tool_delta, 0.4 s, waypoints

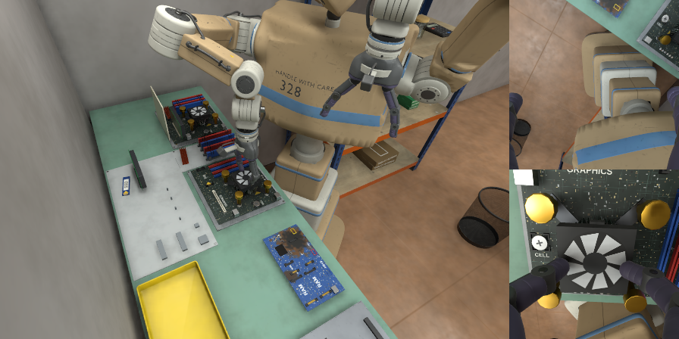R -4 642 617, 1 100 0, -48 1 88, 45, tips 0 -30 145, 0 31 145. L 233 367 519, 0 100 0, -89 0 45, 126, tips 0 75 146, 0 -74 147. Base. Camera 719, 2 71 71, 100 -3 0

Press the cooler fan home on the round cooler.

R501500500500500500505t500498501i500501502 L501500500500500500500 B500500500
